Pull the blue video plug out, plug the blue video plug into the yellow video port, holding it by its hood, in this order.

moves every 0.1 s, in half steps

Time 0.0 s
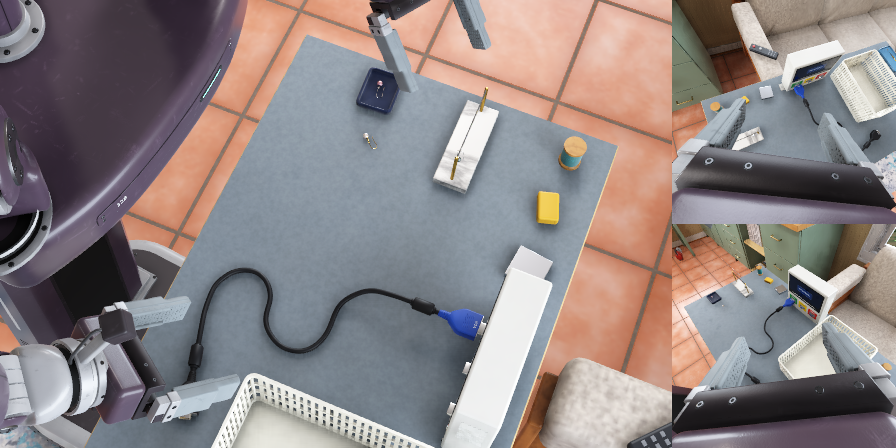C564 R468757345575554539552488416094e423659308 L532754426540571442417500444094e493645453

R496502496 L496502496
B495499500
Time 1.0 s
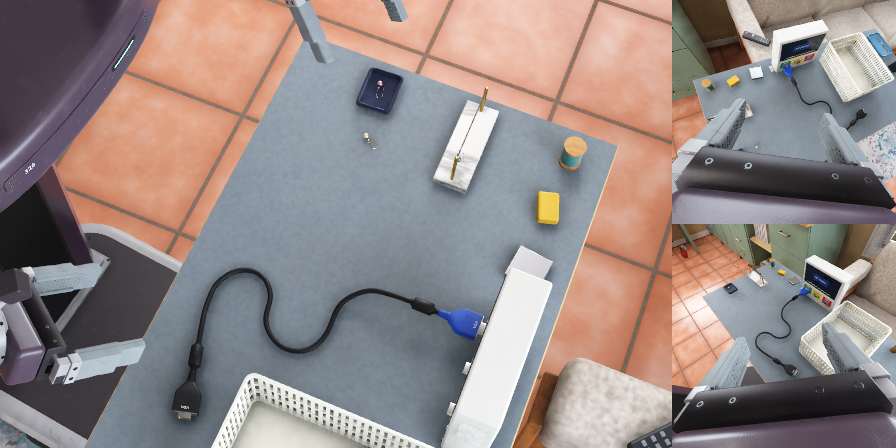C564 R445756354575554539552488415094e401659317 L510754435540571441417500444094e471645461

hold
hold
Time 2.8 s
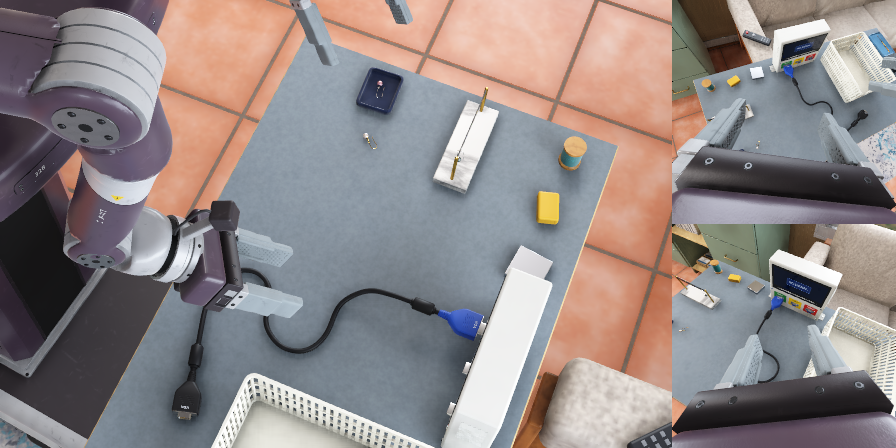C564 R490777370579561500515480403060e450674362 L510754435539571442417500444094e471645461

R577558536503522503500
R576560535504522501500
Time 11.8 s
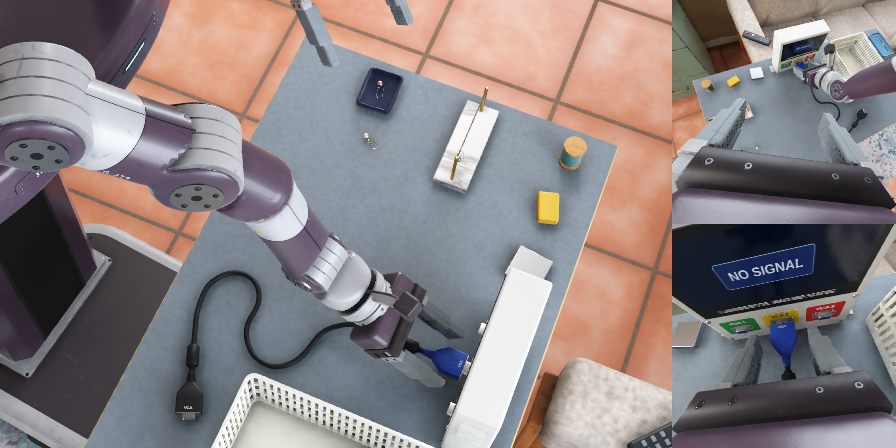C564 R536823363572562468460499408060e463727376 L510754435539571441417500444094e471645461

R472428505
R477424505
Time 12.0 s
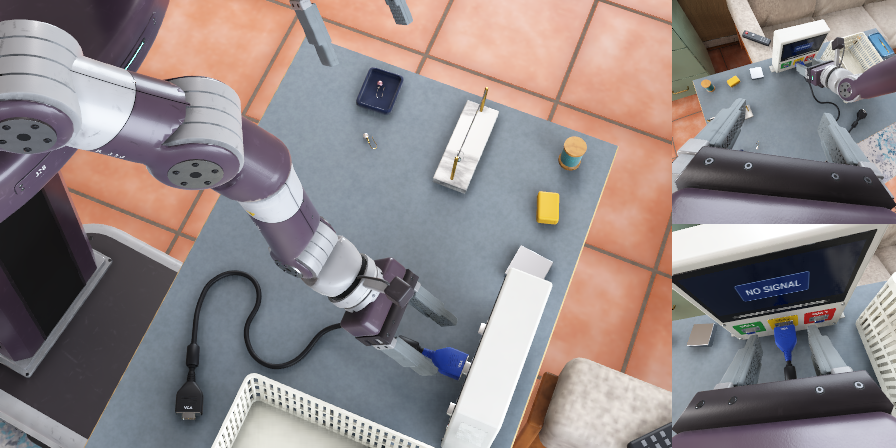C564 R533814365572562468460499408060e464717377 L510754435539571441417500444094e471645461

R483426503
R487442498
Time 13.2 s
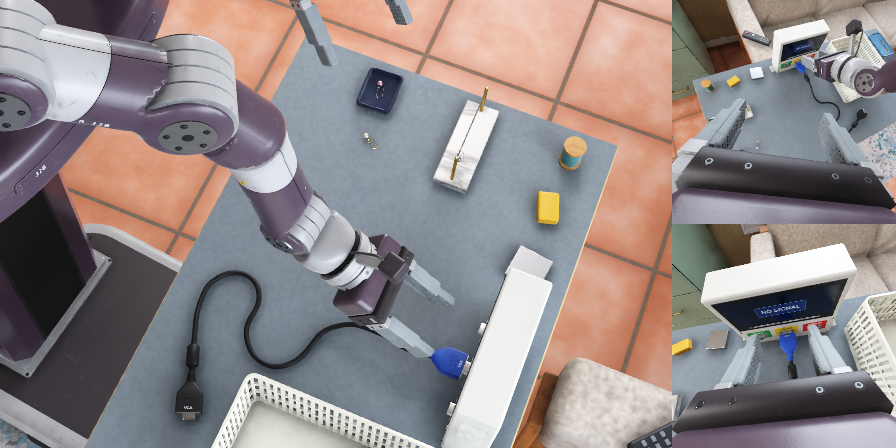C564 R531803365572562468460499408060e463703378 L510754435539571441417500444094e471645461

R496500496
hold
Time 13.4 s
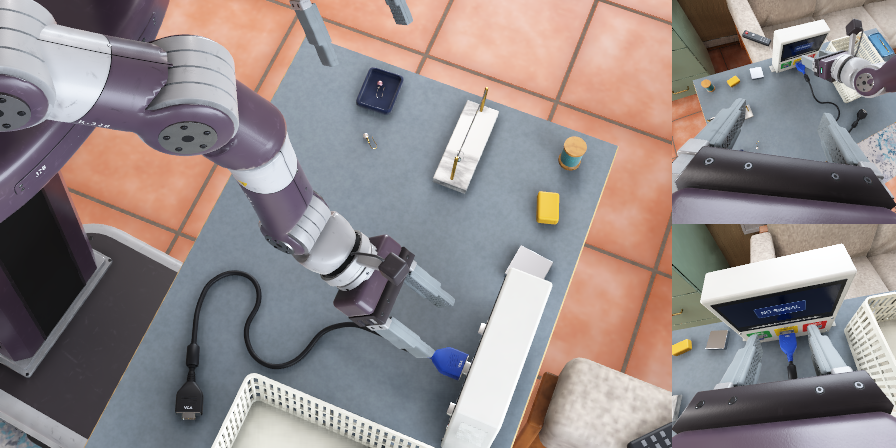C564 R531803365572562468460499408060e463703378 L510754435539571441417500444094e471645461

hold
hold
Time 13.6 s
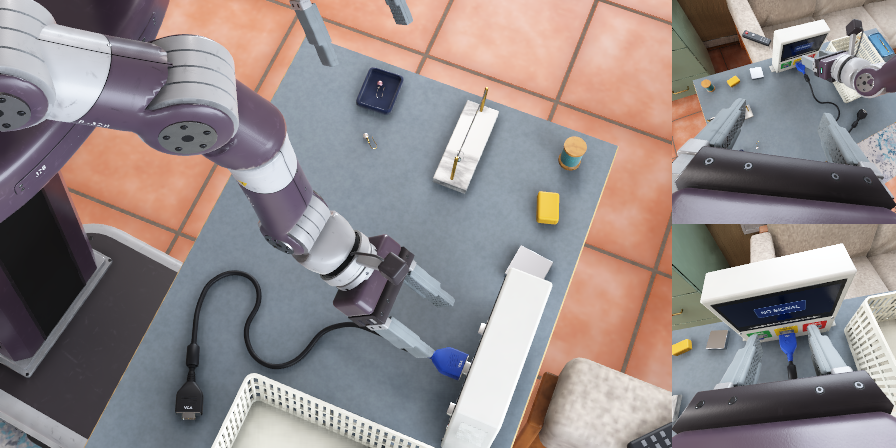C564 R531803365572562468460499408060e463703378 L510754435539571441417500444094e471645461

hold
hold
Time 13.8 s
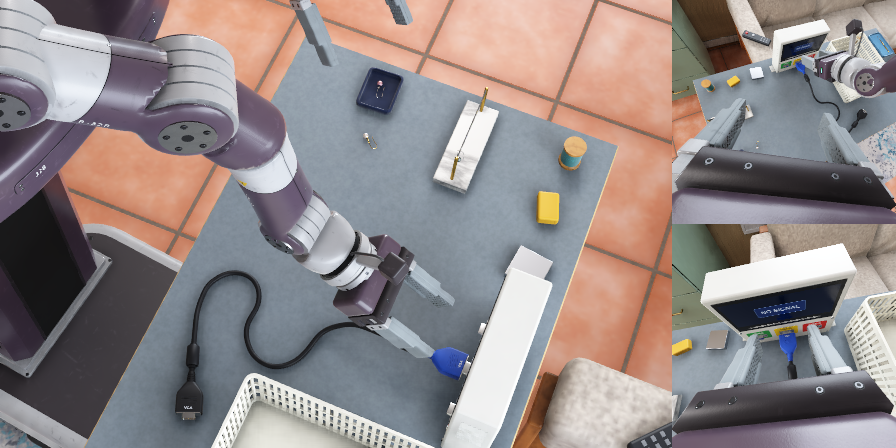C564 R531803365572562468460499408060e463703378 L510754435539571441417500444094e471645461

hold
hold
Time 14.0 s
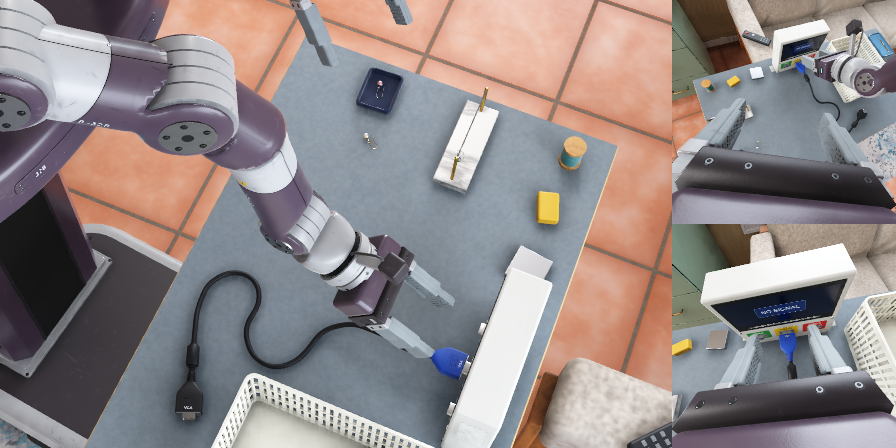C564 R531803365572562468460499408060e463703378 L510754435539571441417500444094e471645461

done
